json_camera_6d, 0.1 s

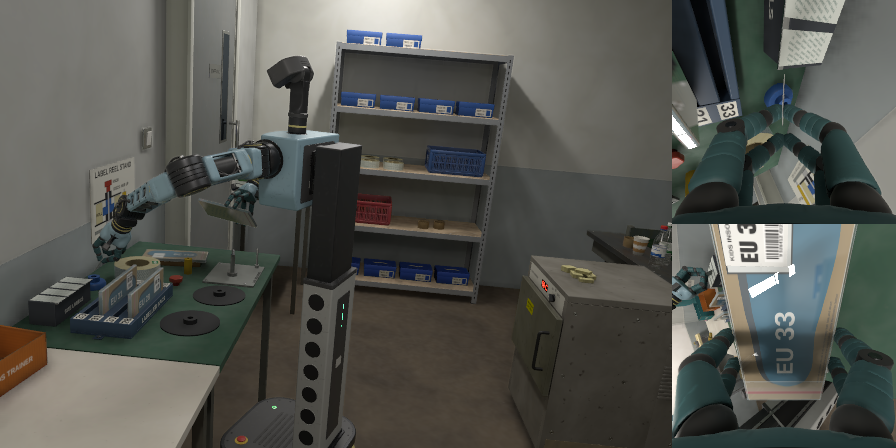R -384 -41 2150, -39 80 -45, 20 56 81, 100, tips 19 -58 131, 19 58 131, -19 58 131, -19 -59 132. L -712 96 1717, -56 65 52, -82 -53 -22, 0, tips 18 4 130, 19 -7 131, -19 -5 130, -19 6 130. Base. Camera 1533, 8 -97 -25
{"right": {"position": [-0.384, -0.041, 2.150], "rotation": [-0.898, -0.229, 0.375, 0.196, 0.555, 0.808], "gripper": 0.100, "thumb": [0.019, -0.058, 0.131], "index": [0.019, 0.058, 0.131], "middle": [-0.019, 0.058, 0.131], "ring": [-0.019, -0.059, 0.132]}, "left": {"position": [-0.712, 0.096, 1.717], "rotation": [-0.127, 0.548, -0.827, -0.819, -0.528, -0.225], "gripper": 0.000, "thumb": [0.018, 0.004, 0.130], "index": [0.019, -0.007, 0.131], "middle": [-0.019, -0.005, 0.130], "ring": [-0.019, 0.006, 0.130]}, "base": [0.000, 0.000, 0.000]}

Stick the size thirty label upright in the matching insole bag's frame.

{"right": {"position": [-0.385, -0.041, 2.151], "rotation": [-0.898, -0.229, 0.375, 0.196, 0.556, 0.808], "gripper": 0.086, "thumb": [0.019, -0.053, 0.133], "index": [0.019, 0.051, 0.133], "middle": [-0.019, 0.051, 0.133], "ring": [-0.019, -0.052, 0.133]}, "left": {"position": [-0.701, 0.075, 1.782], "rotation": [0.194, 0.589, -0.784, -0.806, -0.360, -0.470], "gripper": 0.000, "thumb": [0.018, -0.005, 0.126], "index": [0.019, 0.009, 0.122], "middle": [-0.019, 0.009, 0.123], "ring": [-0.019, -0.008, 0.123]}, "base": [0.000, 0.000, 0.000]}
